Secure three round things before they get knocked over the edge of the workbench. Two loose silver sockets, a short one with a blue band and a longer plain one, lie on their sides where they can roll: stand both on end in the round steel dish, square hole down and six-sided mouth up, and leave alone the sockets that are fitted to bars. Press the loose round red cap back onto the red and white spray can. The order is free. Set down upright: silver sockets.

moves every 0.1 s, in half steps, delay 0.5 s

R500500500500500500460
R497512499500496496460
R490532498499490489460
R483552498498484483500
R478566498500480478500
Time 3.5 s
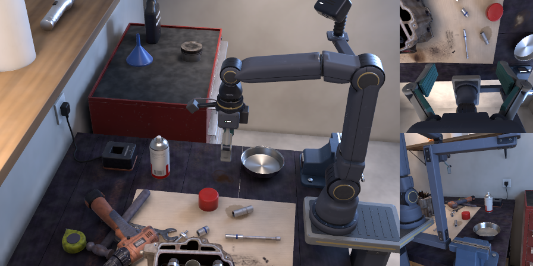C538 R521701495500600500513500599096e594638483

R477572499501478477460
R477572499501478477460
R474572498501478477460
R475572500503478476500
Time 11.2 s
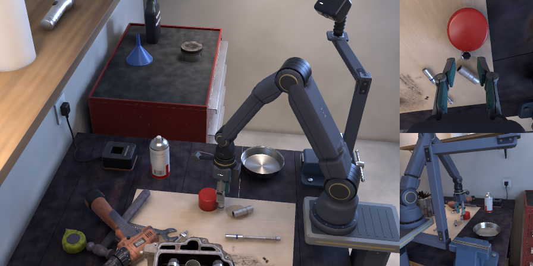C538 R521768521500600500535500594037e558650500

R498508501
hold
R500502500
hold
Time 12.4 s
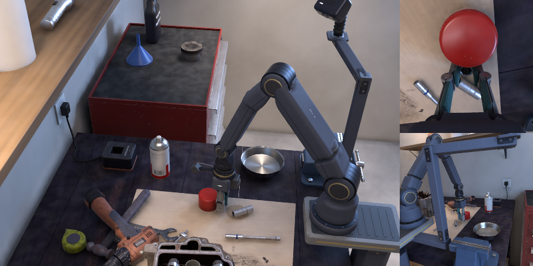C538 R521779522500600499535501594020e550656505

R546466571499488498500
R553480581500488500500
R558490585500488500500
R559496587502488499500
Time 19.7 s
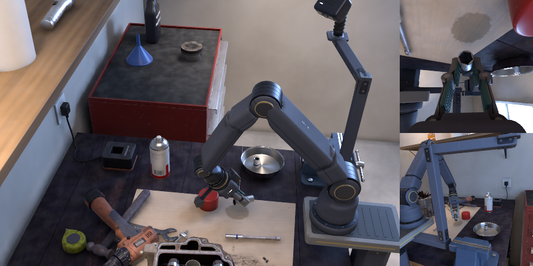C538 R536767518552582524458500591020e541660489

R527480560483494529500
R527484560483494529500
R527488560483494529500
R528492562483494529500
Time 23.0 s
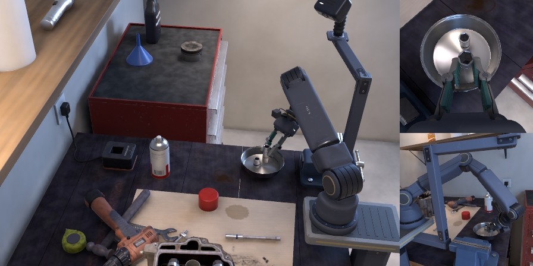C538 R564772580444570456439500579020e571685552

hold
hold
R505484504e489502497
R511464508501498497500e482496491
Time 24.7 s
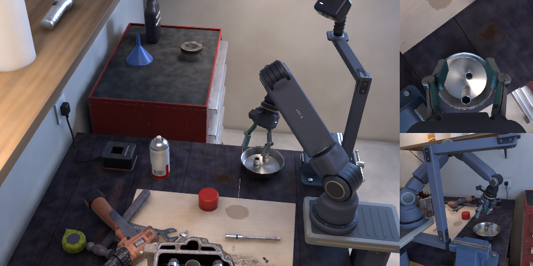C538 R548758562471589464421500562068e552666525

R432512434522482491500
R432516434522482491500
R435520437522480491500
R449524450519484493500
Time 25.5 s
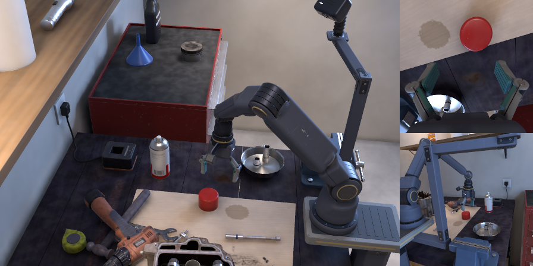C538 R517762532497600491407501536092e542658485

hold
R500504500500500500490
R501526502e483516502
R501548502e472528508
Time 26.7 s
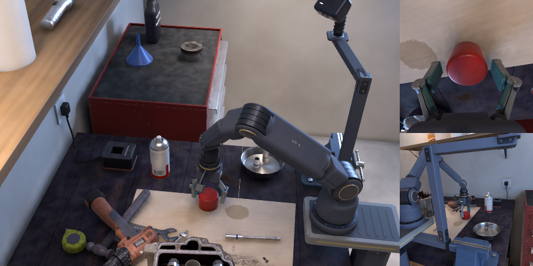C538 R511777526501600500404501529082e534667478

hold
hold
R500482500
R498460501501500502496
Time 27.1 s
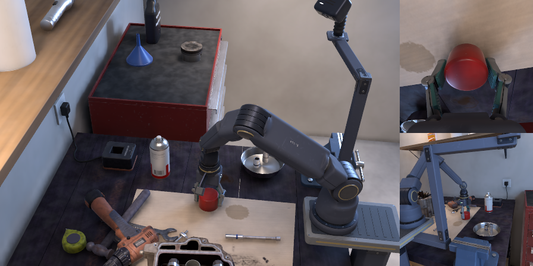C538 R511779526501600500404501529064e532669479

R496436505501496502500e527470483
R492418506500490500500e534466482
R483412515500488500500e529470491
R473414526500488500500
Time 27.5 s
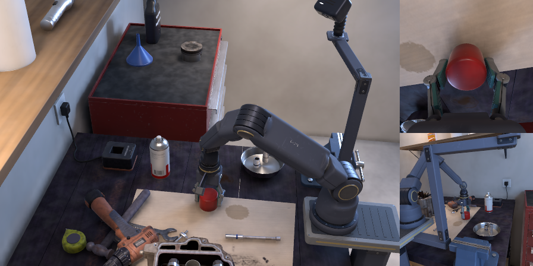C538 R511779526501600500404501529060e532669479

R462418536499488498500
R455424544499488498500
R449434549500488500500
R444442552500488500500e476522535
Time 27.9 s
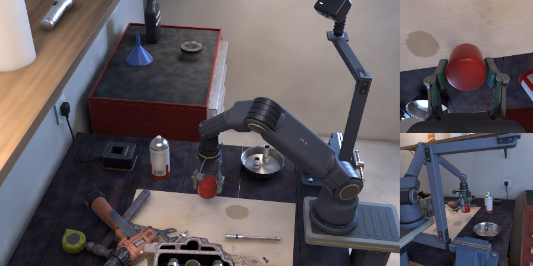C538 R509761528499600500403499523060e540661476

R439450556500488500500e469532543
R437456560501488502500e468538555
R433464562501488502500
R430472561500490500500
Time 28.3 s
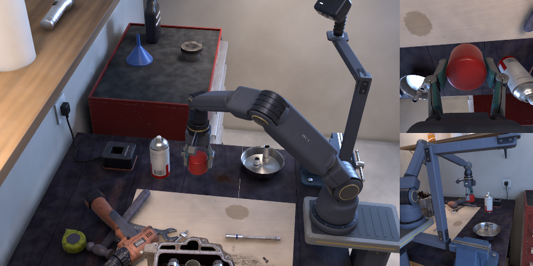C538 R501746536500600500401500515060e541659479

R439488556500490500500
R449500549499492503500
R454508542499492503500
R465522532501492502500
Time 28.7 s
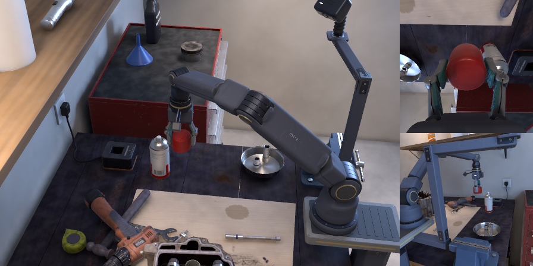C538 R485734550500600500400500505060e533669493

R475534522501494502500
R486524512
hold
hold
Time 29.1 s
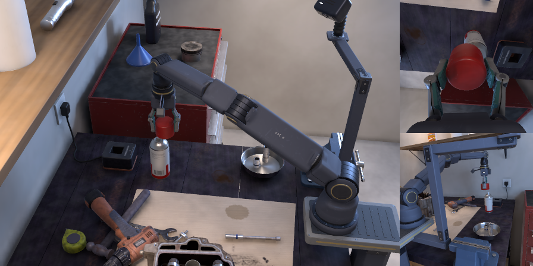C538 R473732561500600500400500498060e529684512

hold
R500518500
R500536500499498498500
R500538500
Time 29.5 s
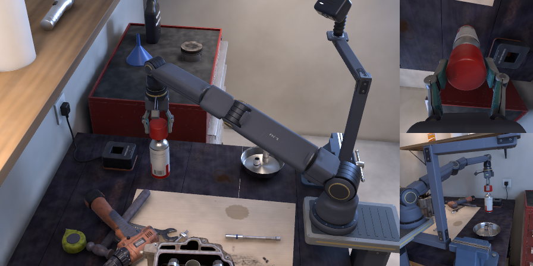C538 R470737564500600500400500495060e528692519

R498534501500500500490
R498524501
R500516500
R500512500
R500510500
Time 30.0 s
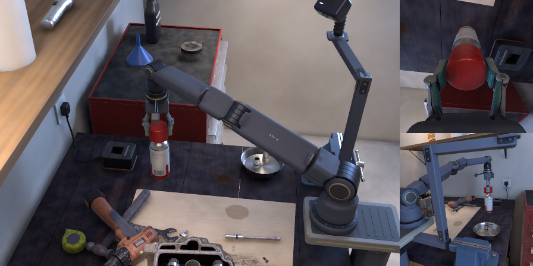C538 R470741565500600500400500495060e528692518

R500510500
R500514500
R500518500
R500522500
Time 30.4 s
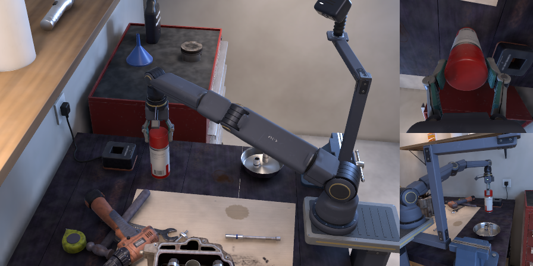C538 R470747565500600500400500495063e527693516

hold
hold
R500506500
R500494500
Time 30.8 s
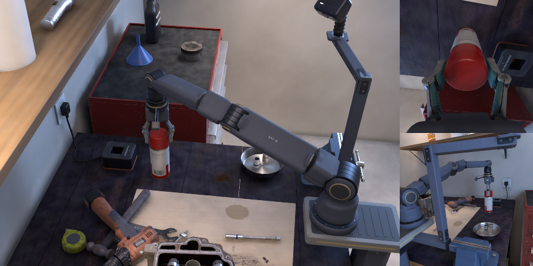C538 R470748565500600500400500495064e527693516

R500492500
hold
hold
R500498500
R500500500500500500520
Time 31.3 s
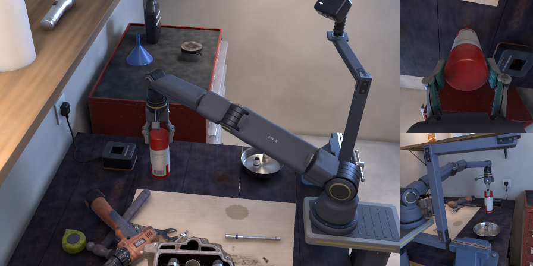C538 R470748565500600500400500495064e527693516

R500502500
R500502500
hold
hold
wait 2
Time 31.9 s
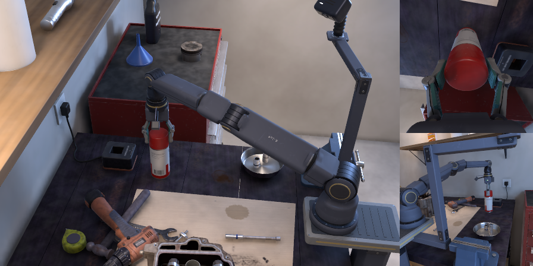C538 R470748565500600500400500495065e527693516

hold
hold
R500484500
R500466500
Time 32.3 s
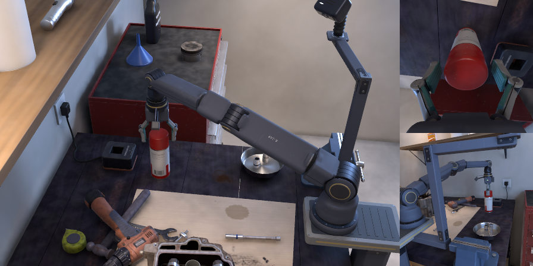C538 R470748565500600500400500495084e527693516

R500452500
R502442499500500500512
R513434491
R527434483
R532448479e507434444
R531470482
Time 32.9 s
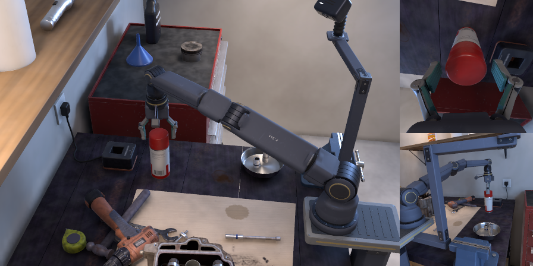C538 R470742565500600500400500495084e528693518

R519486488
hold
hold
hold
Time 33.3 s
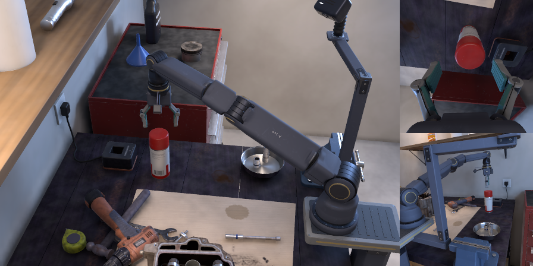C538 R473730563500600500400500495086e530685516

hold
hold
hold
hold
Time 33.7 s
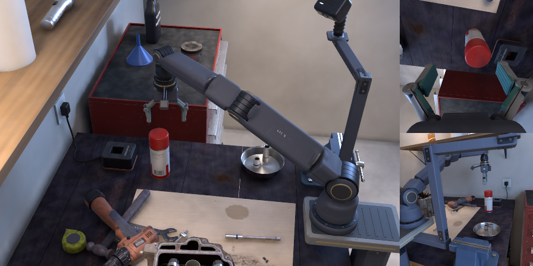C538 R477726560500600500400500495096e531678509

hold
hold
hold
hold
R502500499
hold
R500500500
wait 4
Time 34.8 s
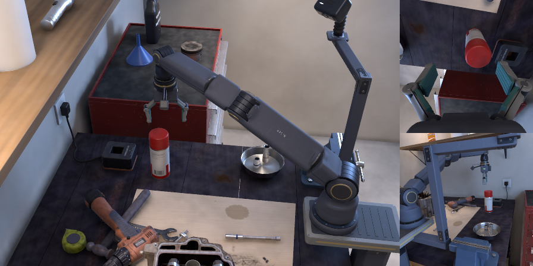C538 R477726560500600500400500495096e531678508

hold
hold
hold
hold
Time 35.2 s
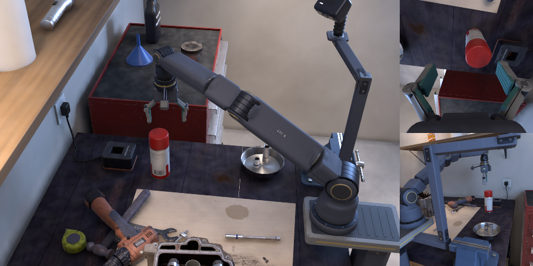C538 R477726560500600500400500495096e531678508

done
